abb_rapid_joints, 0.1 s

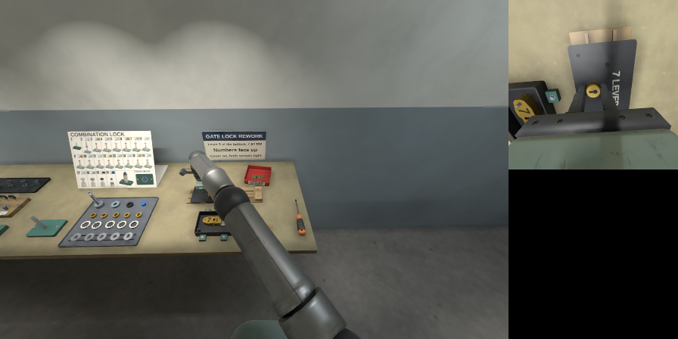R joints -36 76 -10 32 11 72 118, 654 397 33, 0 0 -100, 100 3 0, 27. Torso joints 530. Camera 17 151 750, 76 1 -65, 1 -100 0
MoveAbsJ [-35.8,76.3,-10.5,32.5,10.5,71.7,118.1], vmax, fine, tool0;
g_MoveTo 27.4;
Set_torso [529.8];

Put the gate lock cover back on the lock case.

MoveAbsJ [-35.9,75.2,-10.5,33.1,10.5,72.3,118.0], vmax, fine, tool0;
g_MoveTo 0.4;
